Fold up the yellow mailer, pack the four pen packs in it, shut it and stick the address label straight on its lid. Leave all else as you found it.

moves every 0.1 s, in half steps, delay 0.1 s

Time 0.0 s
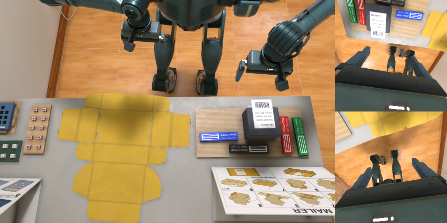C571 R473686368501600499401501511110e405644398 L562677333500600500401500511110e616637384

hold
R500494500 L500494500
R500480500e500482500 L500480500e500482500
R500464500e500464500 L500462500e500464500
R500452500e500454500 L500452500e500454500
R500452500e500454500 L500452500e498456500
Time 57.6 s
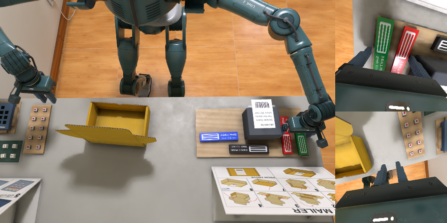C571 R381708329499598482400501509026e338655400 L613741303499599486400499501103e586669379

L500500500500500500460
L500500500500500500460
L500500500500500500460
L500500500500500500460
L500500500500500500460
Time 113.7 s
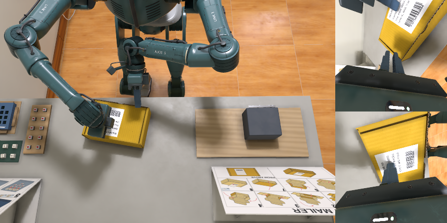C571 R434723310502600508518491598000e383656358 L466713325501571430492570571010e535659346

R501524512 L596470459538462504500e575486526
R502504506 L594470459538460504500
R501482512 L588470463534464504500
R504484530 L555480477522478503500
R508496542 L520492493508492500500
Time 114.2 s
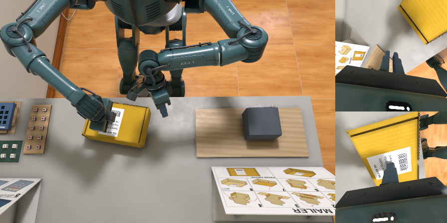C571 R435724315502600508518491598000e380655360 L490705314517590460464543583010e554657352

R504514532
R501524512
R500506504
R501480510
R505482528
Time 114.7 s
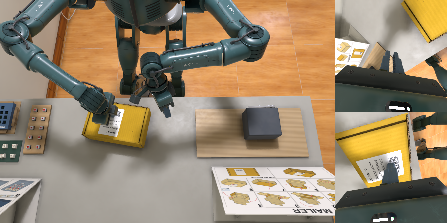C571 R436725321502600508518491598000e377655361 L491704314517591462463542583010e555656353

R508496542
R506516532
R501526510
R500520500
R500508500
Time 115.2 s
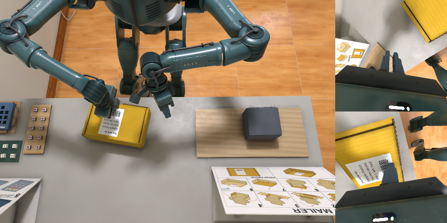C571 R437726327502600508518492598000e375654362 L491704314517591461463542583010e555656353

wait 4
L500502498
hold
hold
L500500498
hold
R498502500502498500540 L504498498500498500540
R492472502500496500540 L520490495500498500540
R482438501500494500540 L532484494500500500540
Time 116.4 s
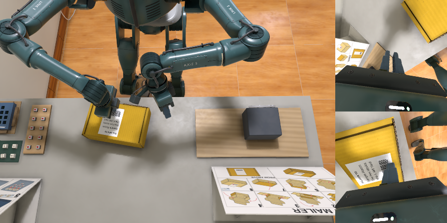C571 R437726327502600508518491598003e375654362 L491704314517591462462542582012e555656353

R462426504498484500540e468460528 L526486497500500500539
R440438507496474500539
R423450508494468500500
R419454508494466500500
R421454508494464500500
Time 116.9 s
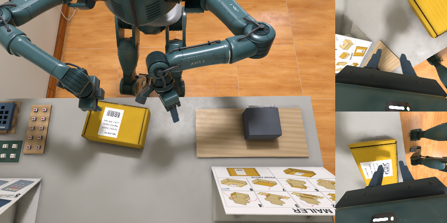C571 R423709329501600505497495600052e362647373 L496702313518591462462542582060e558656355

R421454508496466500500
R419456508496466500500
R425460508496468500500
R454474506496480500500
hold
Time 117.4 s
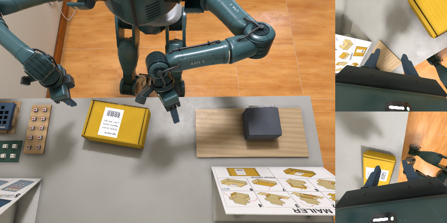C571 R404699331500600500470500595060e351647383 L496702313518591462462542582060e558656355

hold
hold
hold
hold
R500500500
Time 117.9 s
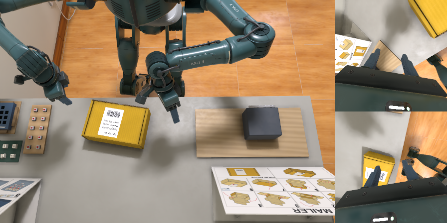C571 R402697331500600500467500594060e349647385 L496702313518591462462542582060e558656355

hold
hold
hold
hold
hold
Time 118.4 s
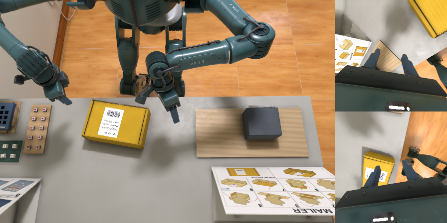C571 R402697331500600500467500594060e349647385 L496702313518591462462542582060e558656355

done
